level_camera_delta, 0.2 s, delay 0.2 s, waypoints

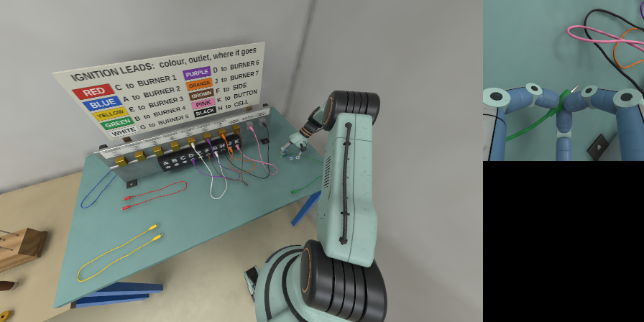R 234 668 565, -49 85 -20, -72 -26 64, 9, tips 0 -14 132, 8 5 129, -12 8 133. Base. Camera 1547, 0 78 62, 100 0 0

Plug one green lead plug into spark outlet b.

R480430430501500500491t500506496i499500500m506490492 B500500500
